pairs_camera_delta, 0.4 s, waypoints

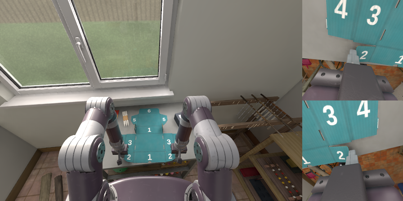R 176 378 791, 1 73 69, 100 -2 1, 0. L -196 382 787, -1 72 69, 100 -1 2, 0. Base. Camera 853, 0 -72 -69

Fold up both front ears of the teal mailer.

R: position x=+9 y=+11 z=+11 rotation rx=-0.2 ry=-0.4 rz=+0.3 grip=+1 | L: position x=-9 y=+11 z=+11 rotation rx=-0.1 ry=+0.4 rz=-0.4 | base forward=+0 left=+0 turn_left=+0.0
